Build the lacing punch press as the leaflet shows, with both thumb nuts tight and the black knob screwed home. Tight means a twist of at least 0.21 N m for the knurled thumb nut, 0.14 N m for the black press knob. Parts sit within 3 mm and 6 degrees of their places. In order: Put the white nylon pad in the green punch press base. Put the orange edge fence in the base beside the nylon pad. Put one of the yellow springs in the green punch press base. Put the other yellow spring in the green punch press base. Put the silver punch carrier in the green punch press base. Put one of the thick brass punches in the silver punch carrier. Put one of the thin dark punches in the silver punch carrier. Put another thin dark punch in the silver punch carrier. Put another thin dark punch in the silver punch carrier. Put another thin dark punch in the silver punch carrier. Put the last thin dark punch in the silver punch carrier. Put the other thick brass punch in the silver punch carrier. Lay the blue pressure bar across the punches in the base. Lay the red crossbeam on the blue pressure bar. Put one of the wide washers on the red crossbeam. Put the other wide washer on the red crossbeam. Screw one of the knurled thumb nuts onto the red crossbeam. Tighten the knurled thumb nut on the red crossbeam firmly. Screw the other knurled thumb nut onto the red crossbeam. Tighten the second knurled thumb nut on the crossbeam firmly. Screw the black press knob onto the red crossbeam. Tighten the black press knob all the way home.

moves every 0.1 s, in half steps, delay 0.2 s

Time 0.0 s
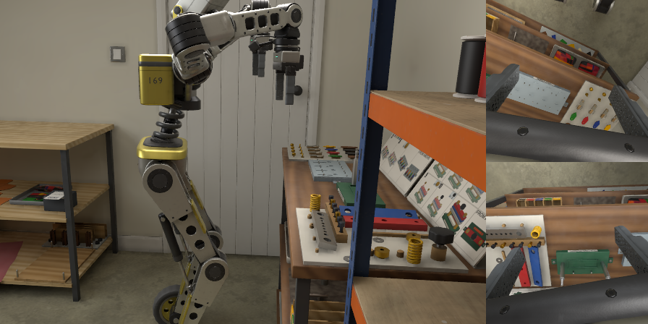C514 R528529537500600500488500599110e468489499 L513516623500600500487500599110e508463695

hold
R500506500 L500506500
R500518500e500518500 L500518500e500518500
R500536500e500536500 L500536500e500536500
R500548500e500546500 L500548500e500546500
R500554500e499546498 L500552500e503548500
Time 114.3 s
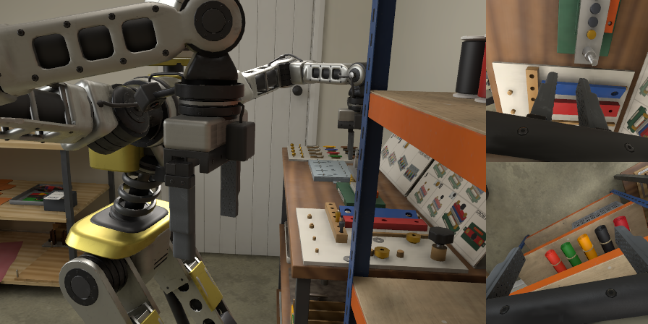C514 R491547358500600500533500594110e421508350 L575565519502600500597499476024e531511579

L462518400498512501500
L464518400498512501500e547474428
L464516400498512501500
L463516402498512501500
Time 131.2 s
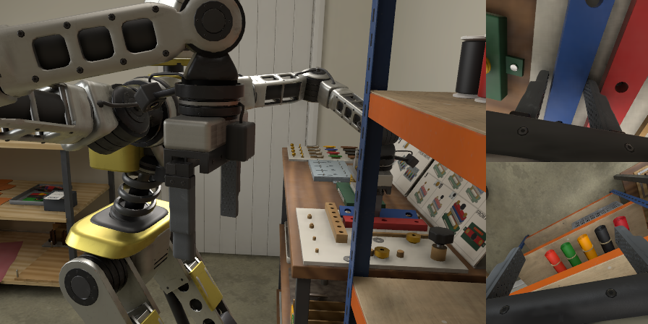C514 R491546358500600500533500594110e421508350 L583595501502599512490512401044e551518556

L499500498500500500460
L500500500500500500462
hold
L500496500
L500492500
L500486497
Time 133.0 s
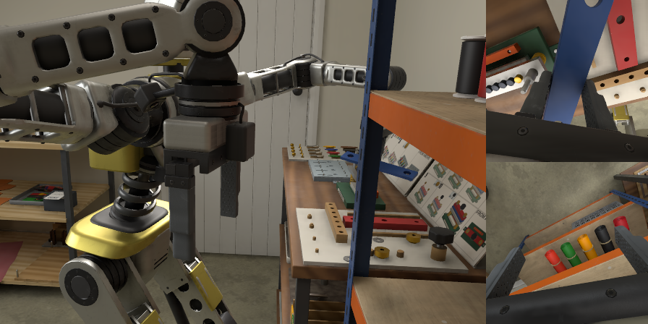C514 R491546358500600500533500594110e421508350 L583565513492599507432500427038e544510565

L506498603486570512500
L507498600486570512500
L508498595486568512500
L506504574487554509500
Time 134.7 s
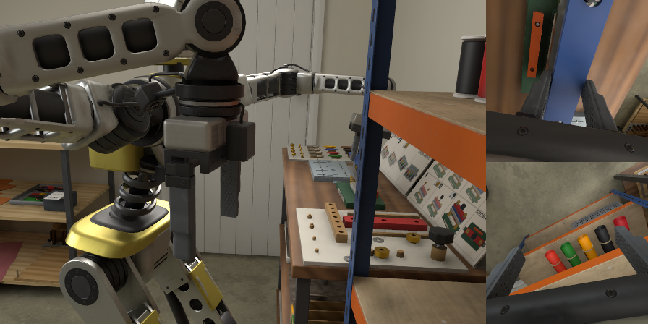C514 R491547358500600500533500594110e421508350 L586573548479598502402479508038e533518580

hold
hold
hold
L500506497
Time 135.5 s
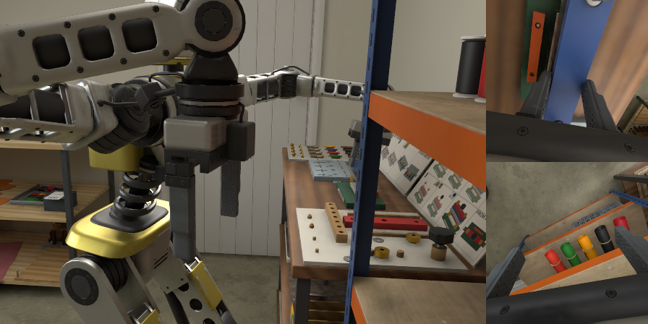C514 R491546358500600500533500594110e421508350 L586577549480598502402480507038e533519580

hold
hold
L500502497500500500510
hold
hold
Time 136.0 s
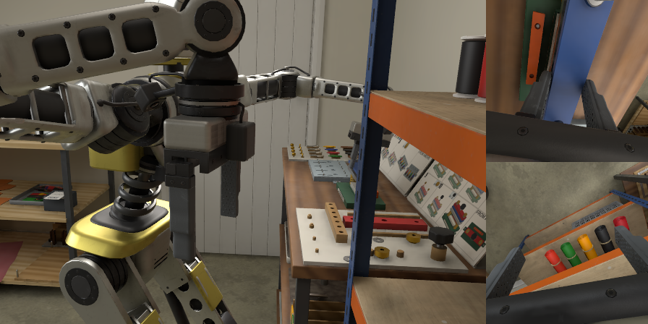C514 R491546358500600500533500594110e421508350 L586578549479598501402479507038e533519580

hold
L501496502
L501492502
L503488500
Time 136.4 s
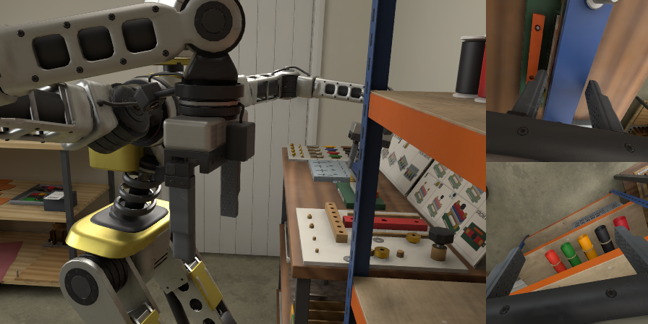C514 R491546358500600500533500594110e421508350 L586579548479598501402479507048e533519579

L503484500
L502476499
L502468499500502500500
L500454490496514498500
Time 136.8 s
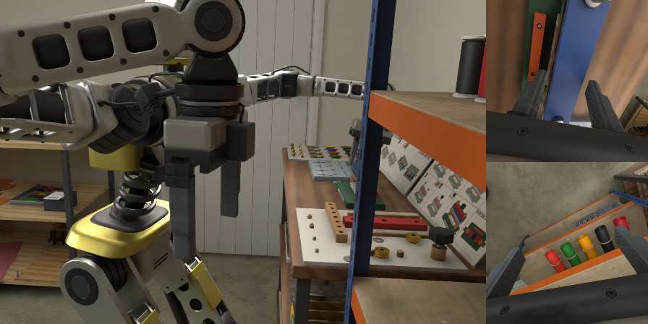C514 R491546358500600500533500594110e421508350 L587575549479598501402479507048e533519579

L500438473492532496500
L499444450491546494500
L499470422491556494500
L498496403491558494500e528484471
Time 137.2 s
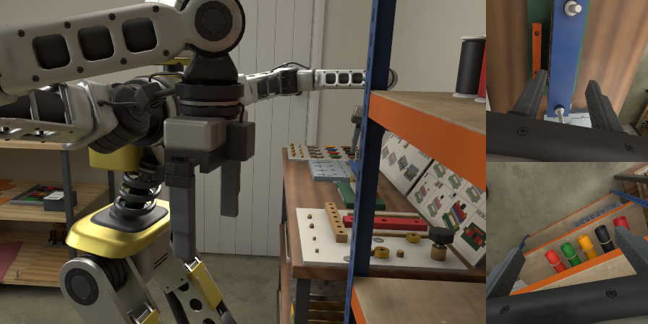C514 R491546358500600500533500594110e421508350 L587565545482598501404482523048e533517579

L499508398491556494500e530486467
L499510398493556493503e532490463
L499512398493556493500e535490456
L499514398493554493500
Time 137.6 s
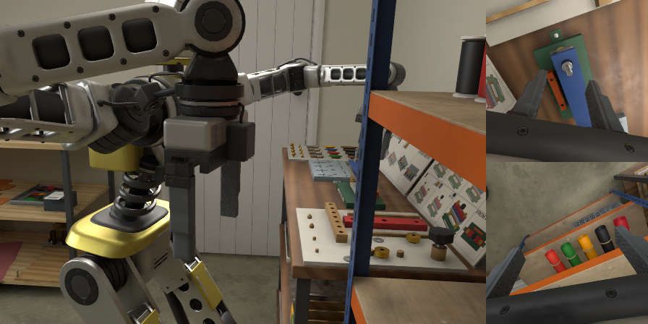C514 R491546358500600500533500594110e421508350 L586564524487599501422489562048e539514573

L498516399493554493500
L498524403494558492500
L500540410494560492500
L501560424495558493500
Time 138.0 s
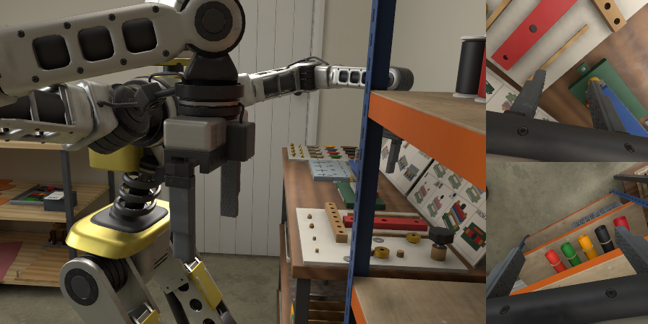C514 R491546358500600500533500594110e421508350 L586567503493600501454496588051e547512562

L500578444497554492500
L500582466498544494500
L500576483498534494500
L501560494499522496500e504516492
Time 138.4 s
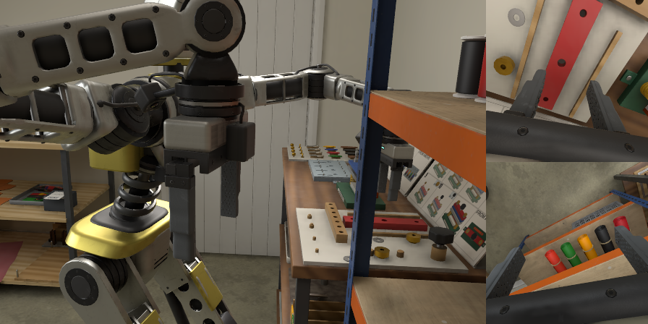C514 R491547358500600500533500594110e421508350 L586581488498600500494500600051e553517552

L502544499499510498500e502510496
L502530499
L498528501
L498520501
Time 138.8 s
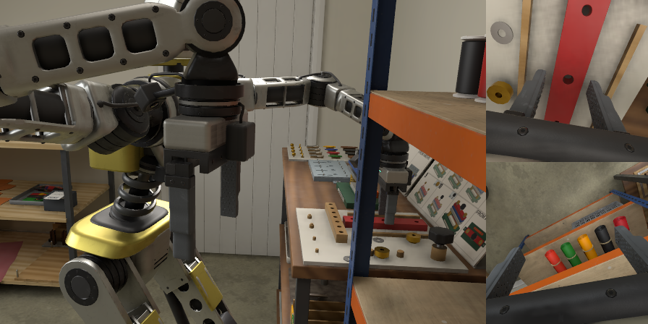C514 R491546358500600500533500594110e421509350 L586593486500600500508500600051e555521549

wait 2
L500500500
hold
L501500502500500500460
L500500500500500500460
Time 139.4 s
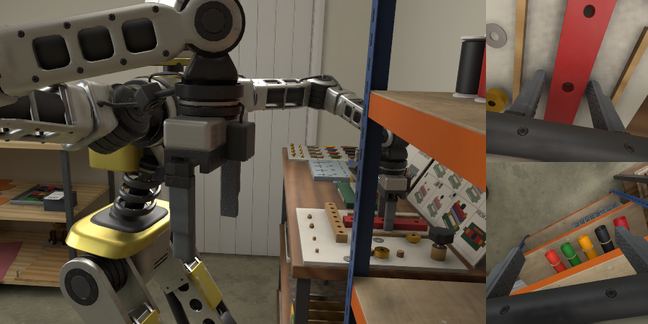C514 R491546358500600500533500594110e421508350 L586596486500600500507500600051e555523549

L500500500500500500460
L500500500500500500490
L500490500500500500490
L500474500500498500490
L501448502500488500500
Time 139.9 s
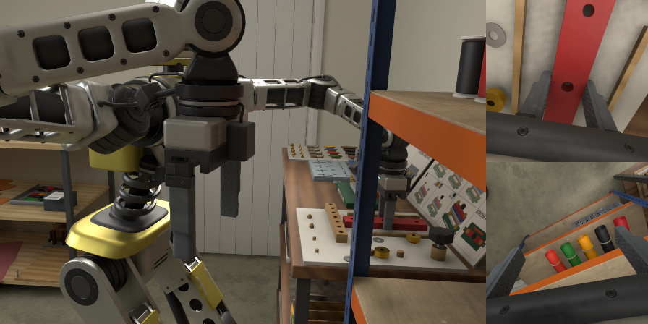C514 R491546358500600500533500594110e421508350 L586596487500600500507500600038e555523549

L500424510500472500500
L500412527500458500500
L500412549500448500500
L500422570500442500500
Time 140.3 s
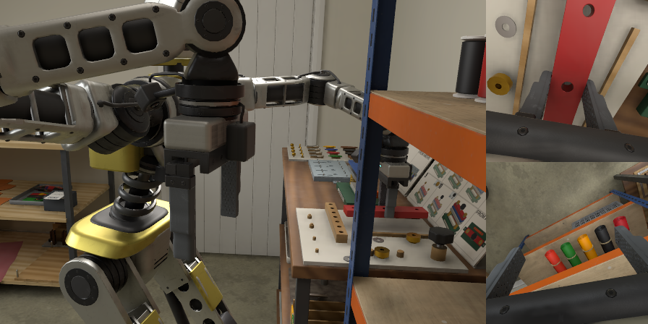C514 R491547358500600500533500594110e421508350 L586586487500600500497500600038e554519551

L499438586500440500500
L500452595500438500500
L500458598500440500500e451492563
L499462600501442502500
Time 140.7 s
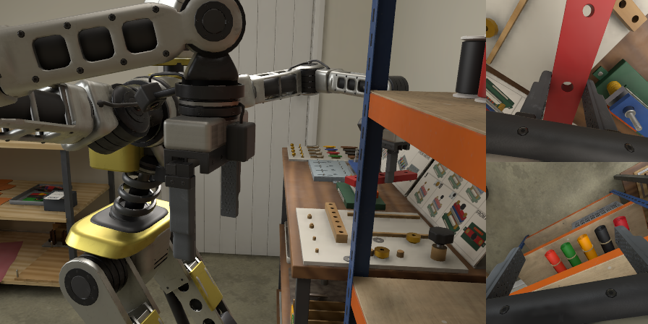C514 R491547358500600500533500594110e421508350 L586571499500600500462500593038e547514563

L499462600501442502500
L499462600500440500500
L499462600500440500500
L501480592500440500500
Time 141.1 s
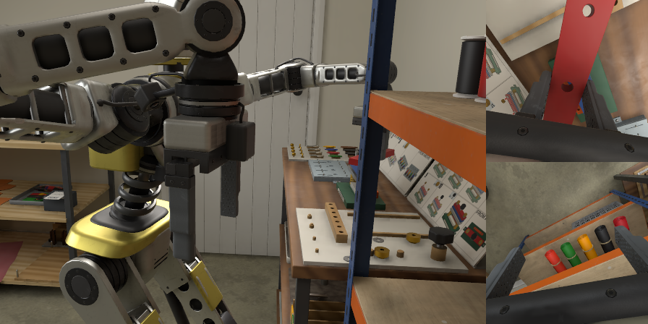C514 R491546358500600500533500594110e421508350 L586562523500600500422500563038e537514575

L501510578500440500500
L501532553500450500500
L501538526501470502500
L500528507501488502500
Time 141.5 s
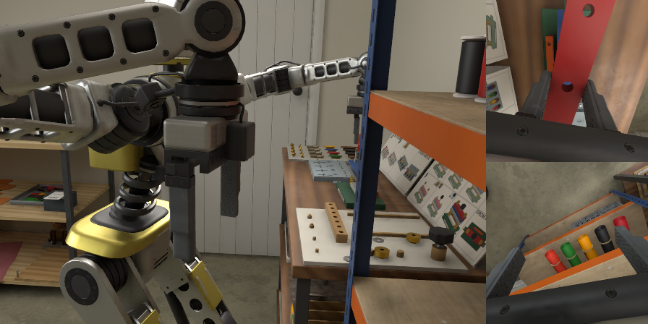C514 R491546358500600500533500594110e421508350 L586558542500600499402500522038e528517583

L500512500502496499500
hold
hold
hold
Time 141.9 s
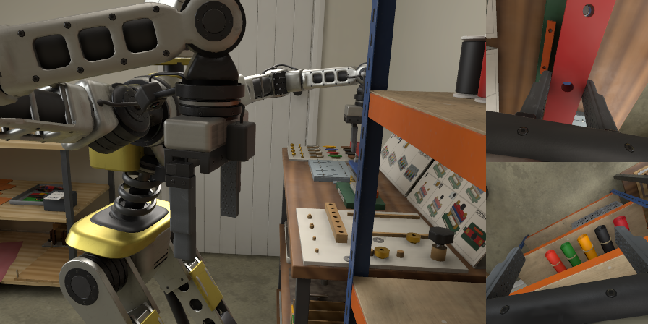C514 R491546358500600500533500594110e421508350 L586564546500600500400500507038e526519585

L499504498
L499510498498502501500
L500514500
L500512500
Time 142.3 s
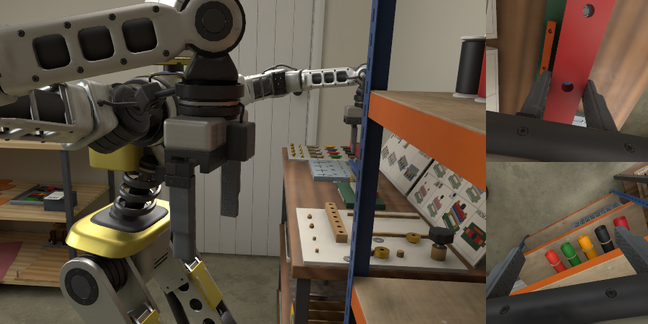C514 R491546358500600500533500594110e421508350 L586565546500600500400500507038e526519585

L500506500
hold
hold
L500510500
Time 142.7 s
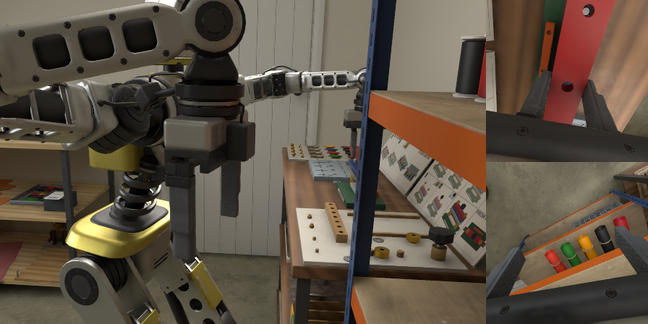C514 R491546358500600500533500594110e421508350 L586568546500600499400500508038e526520585

L500524500
L500526500
L500518500
L499508498
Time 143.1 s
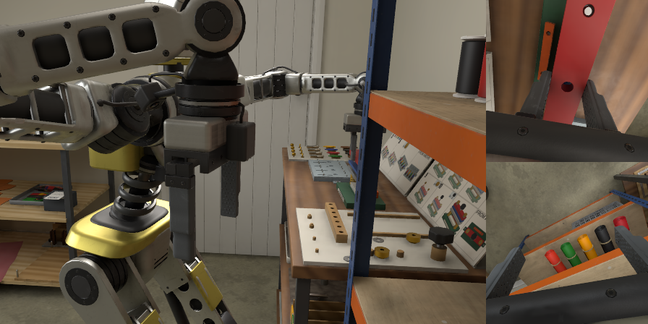C514 R491546358500600500533500594110e421508350 L586571546500600500400500508038e526520585

L500502500
hold
hold
L500500500500500500510
hold
